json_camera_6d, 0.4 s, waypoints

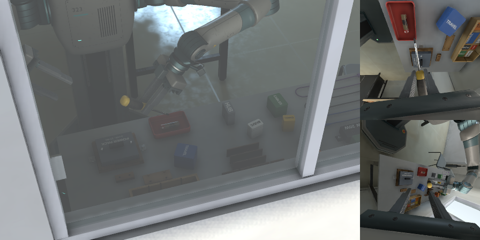R -346 -93 1697, 69 35 64, 67 -65 -36, 60. L -113 -43 1843, -58 69 44, 38 70 -60, 26. Base. Camera 1446, -1 -71 -70
{"right": {"position": [-0.346, -0.093, 1.697], "rotation": [-0.287, -0.670, 0.684, 0.668, -0.652, -0.358], "gripper": 0.060}, "left": {"position": [-0.113, -0.043, 1.843], "rotation": [0.722, 0.179, 0.669, 0.381, 0.704, -0.599], "gripper": 0.026}, "base": [0.000, 0.000, 0.000]}

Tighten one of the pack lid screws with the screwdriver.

{"right": {"position": [-0.314, -0.075, 1.728], "rotation": [-0.280, -0.674, 0.684, 0.671, -0.647, -0.363], "gripper": 0.060}, "left": {"position": [-0.197, -0.028, 1.822], "rotation": [0.723, 0.317, 0.613, 0.285, 0.672, -0.683], "gripper": 0.000}, "base": [0.000, 0.000, 0.000]}
